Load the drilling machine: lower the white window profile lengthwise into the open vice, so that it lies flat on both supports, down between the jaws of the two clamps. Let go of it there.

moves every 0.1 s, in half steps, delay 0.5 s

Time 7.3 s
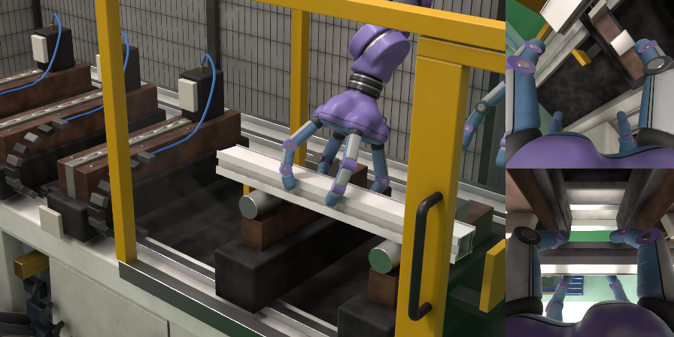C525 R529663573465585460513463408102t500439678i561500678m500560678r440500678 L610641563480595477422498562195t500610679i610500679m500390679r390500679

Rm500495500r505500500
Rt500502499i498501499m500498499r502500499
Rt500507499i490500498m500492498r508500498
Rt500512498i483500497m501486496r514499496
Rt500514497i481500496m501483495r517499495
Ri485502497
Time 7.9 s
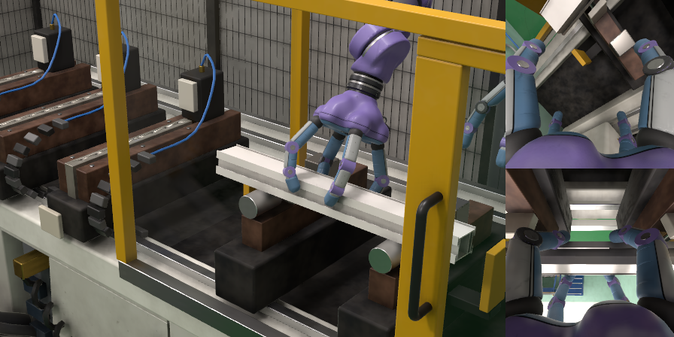C525 R529663573465585460513463408095t500438679i562499679m500553679r447500679 L610641563480595477422498562195t500610679i610500679m500390679r390500679

Rt500513497i484503496m501489497r512498497
hold
Rm502490498
Rr512496497
Rm503489497
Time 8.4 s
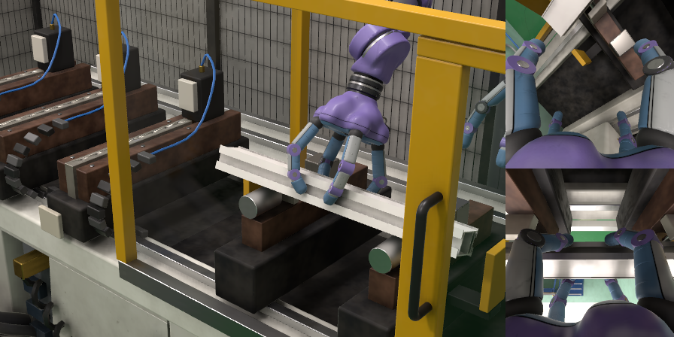C525 R529663573465585461513463408076t500446678i552498677m499542676r457501676 L610641563480595477422498562195t500610679i610500679m500390679r390500679

Ri486505496r512495496
R500496500
R501486501503500497500
R504474504505500494500r511494496
R515464516514500488500
R528462529520500481500
R535468535522500479500i487507496m504489496r511493496
R540484542523500478500
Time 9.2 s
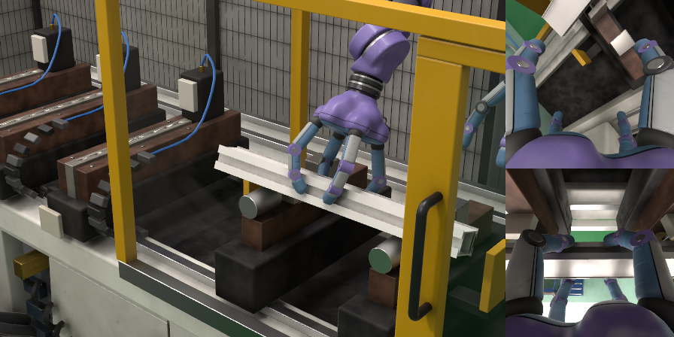C525 R529663573465585461513463408073t500448678i550497677m499541677r458501677 L610641563480595477422498562195t500610679i610500679m500390679r390500679

R542500546525500479500r512492496
R540506545523500481500
R534514537516502485500
R522516523509502490500i487508496r512491496
R510512512505500494500
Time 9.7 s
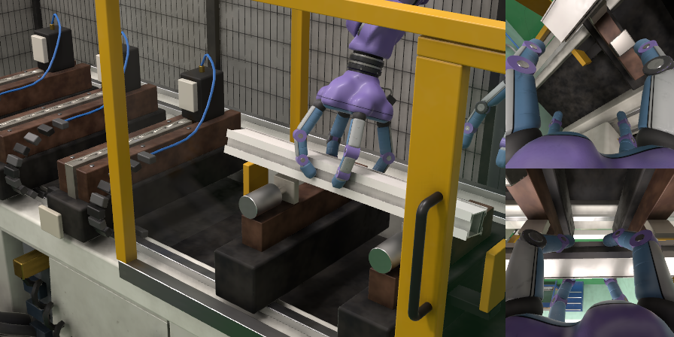C525 R534656579475593472509474404073t500449678i550497677m499541677r458501677 L610641563480595477422498562195t500610679i610500679m500390679r390500679

hold
hold
Rm506490497r512490496
hold
R501506501499500499500
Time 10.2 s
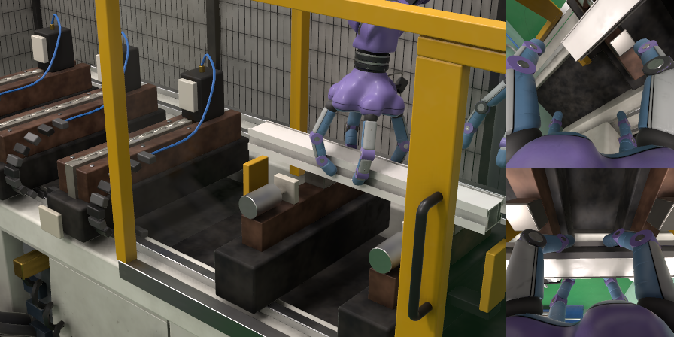C525 R544660590489599488506489401073t500449678i550497677m499541677r458501677 L610641563480595477422498562195t500610679i610500679m500390679r390500679

R503518500497500500500i488509497m506489496
R500526500
R501528499497500500500
R500528500496500502500
R500528500496500502500
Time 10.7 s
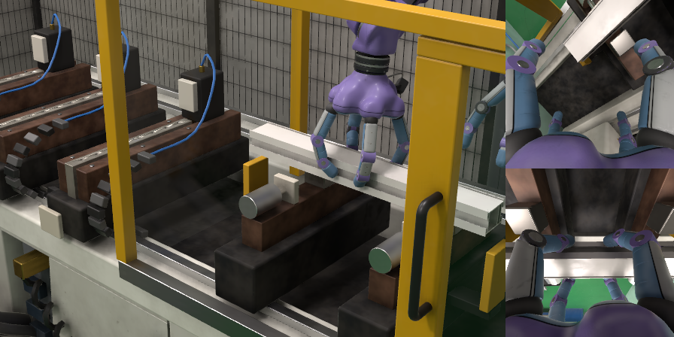C525 R544660590490599489506490401073t500449678i549498677m499542677r458501677 L610641563480595477422498562195t500610679i610500679m500390679r390500679

R500526500496500502500
R500522500496500502500
R501518499
R500514497497500503500i487510496m507489496
R499510499
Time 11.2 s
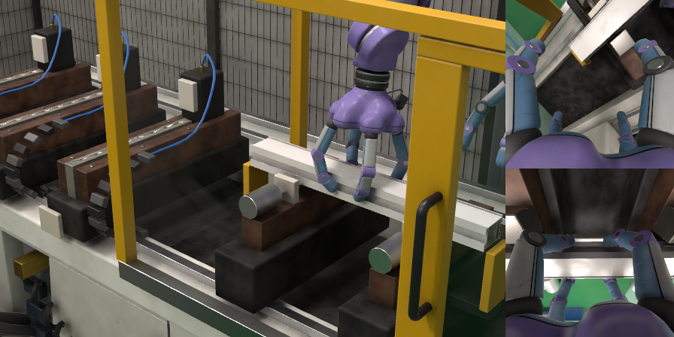C525 R544668590489599487506487401073t500449678i550498678m499542677r458501677 L610641563480595477422498562195t500610679i610500679m500390679r390500679

R501510501
hold
hold
R500496500m508489496
hold
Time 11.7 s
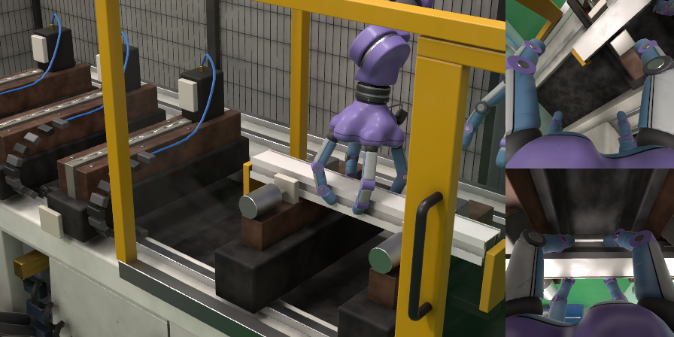C525 R544674590487598485506485401073t500449678i550498678m499542677r458501677 L610641563480595477422498562195t500610679i610500679m500390679r390500679

hold
hold
R500500500t500509498i489507497m507491497r510493497
Rt500504499i495504499m503496499r504496499
Rt500499500i501500500m500501500r499500500
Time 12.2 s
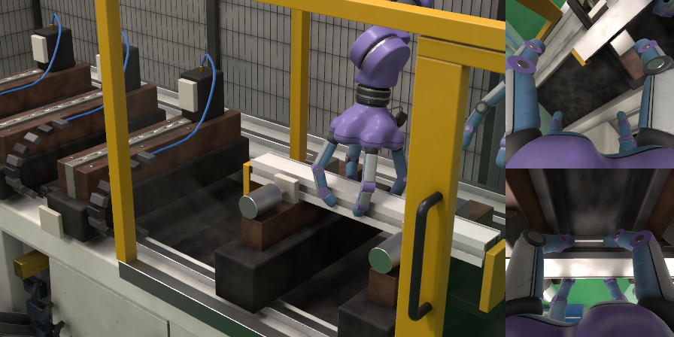C525 R544675590487598484506485401073t500449678i549498678m499542677r458501677 L610641563480595477422498562195t500610679i610500679m500390679r390500679

Rt500497500i503500500m500503500r497500500
Rt500495500i505501500m501505500r496499500
Rt500485500i516502500m502522500r479499500
Rt500482500i517502501m502527500r474498500
Rt500490500i511501500m502521500r479499500
Rt500499500i504501500m501508500r492500500
Rm500499501r500500501
Rr502500501
hold
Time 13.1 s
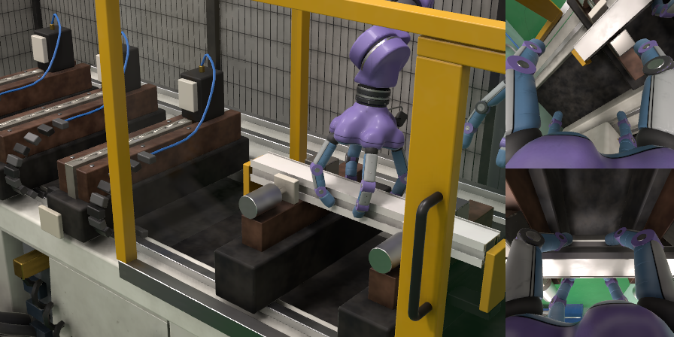C525 R544675590487598484506485401088t500442678i556498678m499550678r450501678 L610641563480595477422498562195t500610679i610500679m500390679r390500679

Rt500496500i505500500m500504500r497500500
R500484500501500499500t500487501i513500501m500513500r488500500
R499462499504500496500
R497438500507500495500t500492500
R497422503508500494500
R497414506507500493500
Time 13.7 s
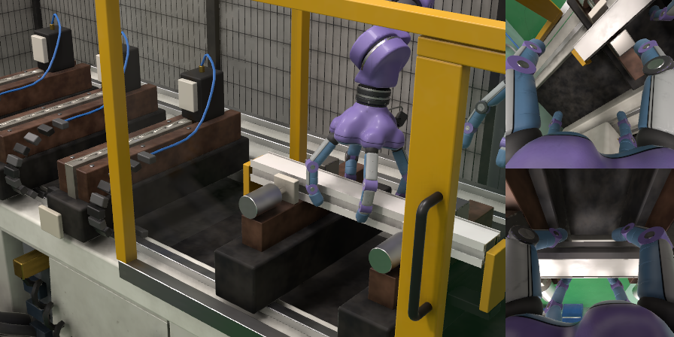C525 R544675590487598484506485401114t500433678i567500678m500567679r433500679 L610641563480595477422498562195t500610679i610500679m500390679r390500679

R492414509507502493500
R493430510508500494500
R495446509507500495500
R496470507
hold
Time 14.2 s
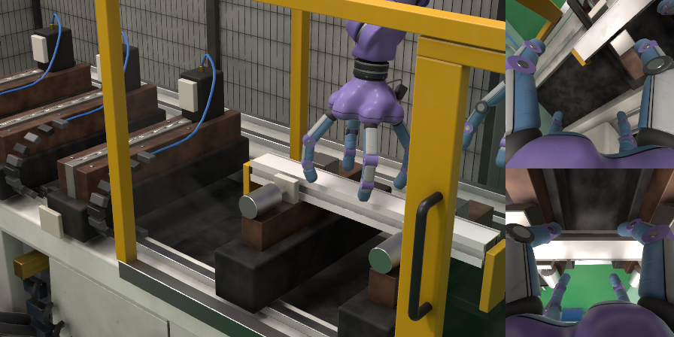C525 R544660591491599488506489401140t500420679i579500679m500579679r421500679 L610641563480595477422498562195t500610679i610500679m500390679r390500679

hold
hold
hold
hold
hold
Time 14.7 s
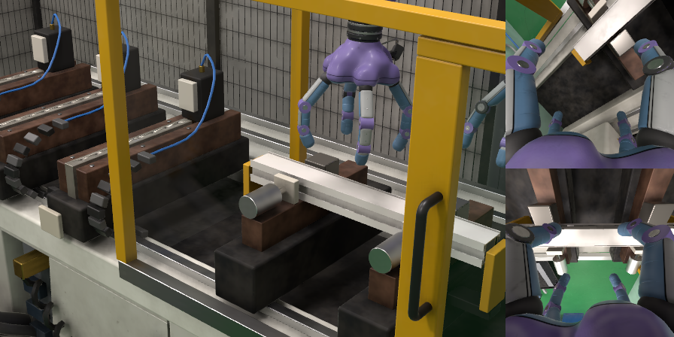C525 R542646593494600493505493400140t500420679i579500679m500580679r421500679 L610641563480595477422498562195t500610679i610500679m500390679r390500679

hold
hold
hold
hold
hold
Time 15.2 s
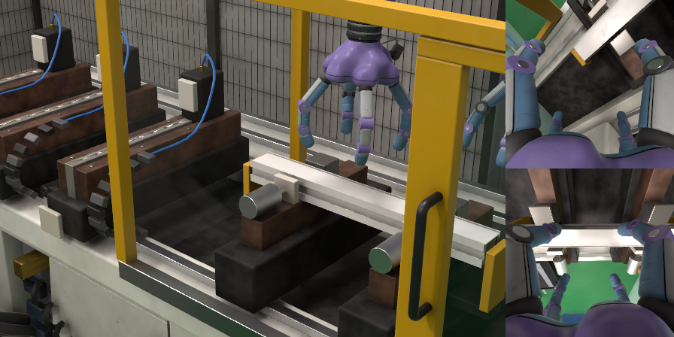C525 R542646593495600493505493400140t500420679i579500679m500580679r421500679 L610641563480595477422498562195t500610679i610500679m500390679r390500679

hold
hold
hold
hold
hold
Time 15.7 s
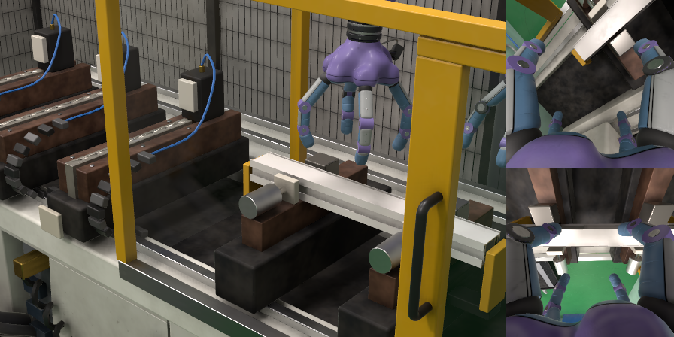C525 R542646593494600493505493400140t500420679i579500679m500580679r421500679 L610641563480595477422498562195t500610679i610500679m500390679r390500679

done
